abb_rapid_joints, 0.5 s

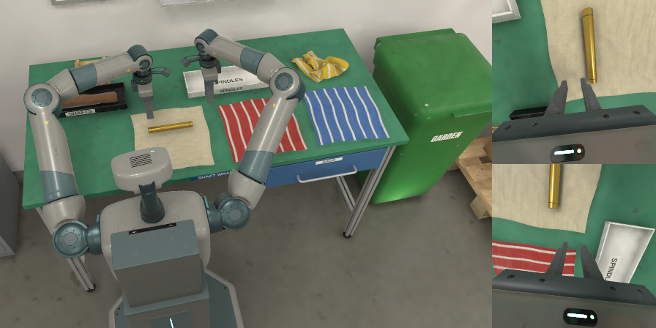R joints 136 37 -125 91 -55 86 -48, 607 -268 939, 0 -1 -100, 100 1 0, 32. L joints 119 9 -100 82 -60 89 -19, 589 -34 917, -1 -1 -100, -100 -1 1, 33. Torso joints 444. Base. Camera -653 -50 2195, 58 -18 -80, -23 -97 5
T_ROB_R: MoveAbsJ [135.7,36.5,-125.0,91.4,-55.4,86.3,-47.9], vmax, fine, tool0;
T_ROB_R: g_MoveTo 32.4;
T_ROB_L: MoveAbsJ [119.4,9.3,-99.8,82.3,-60.5,89.2,-19.3], vmax, fine, tool0;
T_ROB_L: g_MoveTo 32.5;
Set_torso [443.8];
Set_base [0.0,0.0,0.0];

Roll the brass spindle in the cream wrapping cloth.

T_ROB_R: MoveAbsJ [131.6,32.6,-124.8,94.2,-56.4,79.7,-42.4], vmax, fine, tool0;
T_ROB_L: MoveAbsJ [117.1,12.9,-101.5,82.4,-63.2,88.6,-23.2], vmax, fine, tool0;
Set_torso [443.0];
